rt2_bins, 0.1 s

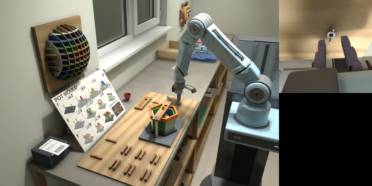R -73 -417 51, 0 0 -100, -99 -15 0, 28. Base. Camera 1232 -65 784, -80 -38 -45, -42 91 -2

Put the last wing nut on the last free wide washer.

0 128 128 124 127 128 129 155 128 128 128
